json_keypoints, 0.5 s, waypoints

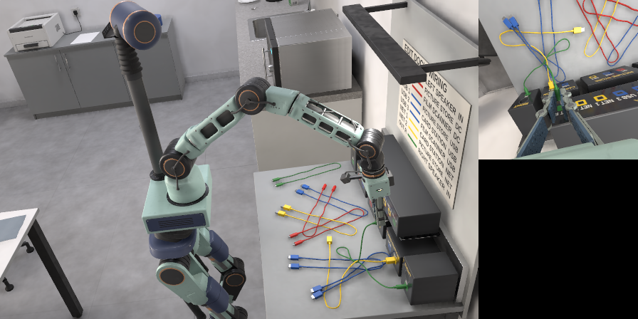R 642 -204 195, 14 0 -99, 0 100 0, 11. Base. Camera 312 -1231 1160, -6 83 -55, 99 -2 -13
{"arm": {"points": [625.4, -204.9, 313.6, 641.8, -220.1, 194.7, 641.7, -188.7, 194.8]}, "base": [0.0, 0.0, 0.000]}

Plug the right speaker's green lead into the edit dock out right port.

{"arm": {"points": [631.6, -204.1, 315.5, 638.3, -213.5, 195.6, 638.3, -193.2, 195.8]}, "base": [0.1, 0.0, 0.000]}
